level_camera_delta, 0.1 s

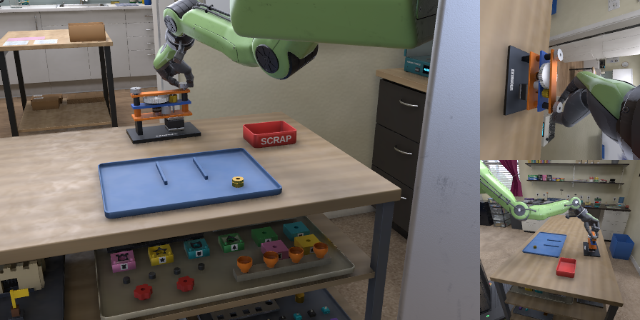R -141 257 1213, 37 76 53, -88 12 45, 11, tips 16 29 124, 15 65 125, 7 45 62, -10 43 56. Base. Camera 1245, 0 36 93, 100 1 0

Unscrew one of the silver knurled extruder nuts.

R501500499502498499499t501499500i500500500m500500500r500499501 B500500500
